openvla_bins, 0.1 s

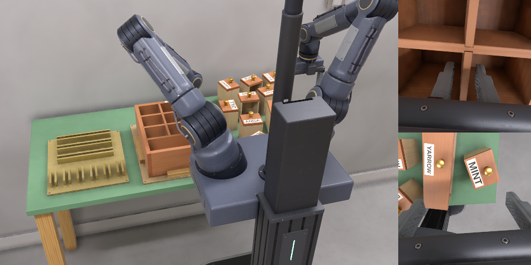R 390 -168 1751, 0 81 59, 96 -16 21, 110. L -32 -8 1786, 0 81 59, 97 -15 20, 28. Base. Camera 1147, 0 -81 -59

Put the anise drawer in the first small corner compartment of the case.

128 128 128 128 128 128 255 128 124 125 128 128 128 64 128 128 128
